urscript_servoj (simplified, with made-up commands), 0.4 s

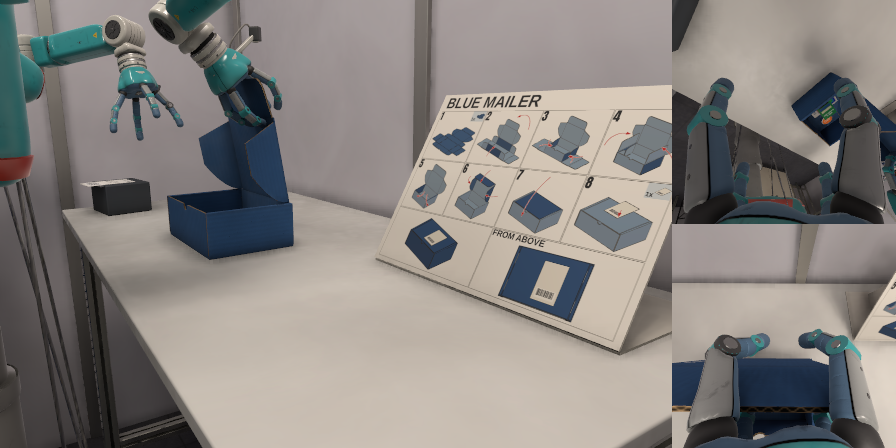R joints 94 34 -81 109 -127 86 54, 510 -45 242, 68 -1 -73, -53 -69 -49, 47, tips 0 -30 123, 30 0 123, 0 31 123, -30 0 123. L joints 49 80 -38 122 -78 79 55, 384 281 219, 7 -35 -94, 100 6 5, 126, tips 0 73 123, 73 0 123, 0 -73 123, -72 0 123. Torso joints 521. Base. Camera 74 -947 244, 54 82 -21, 83 -55 -2
right: servoj([1.6387, 0.6001, -1.4119, 1.8990, -2.2188, 1.4940, 0.9377])
right: rq_move(160)
right: set_thumb([0.000, -0.030, 0.123])
right: set_index([0.030, 0.000, 0.123])
right: set_middle([0.000, 0.031, 0.123])
right: set_ring([-0.030, 0.000, 0.123])
left: servoj([0.8592, 1.3951, -0.6687, 2.1318, -1.3613, 1.3737, 0.9604])
left: rq_move(0)
left: set_thumb([0.000, 0.073, 0.123])
left: set_index([0.073, 0.000, 0.123])
left: set_middle([0.000, -0.073, 0.123])
left: set_ring([-0.072, 0.000, 0.123])
set_torso([0.521])
set_base([0.000, 0.000, 0.0000])

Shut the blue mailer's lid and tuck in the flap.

right: servoj([1.6271, 0.5594, -1.5285, 2.0152, -2.5356, 1.6031, 1.1271])
right: rq_move(164)
right: set_index([0.029, 0.000, 0.124])
right: set_middle([0.000, 0.029, 0.124])
right: set_ring([-0.029, 0.000, 0.123])
left: set_thumb([0.000, 0.072, 0.123])
left: set_middle([0.000, -0.072, 0.123])
set_base([0.000, 0.000, 0.0002])
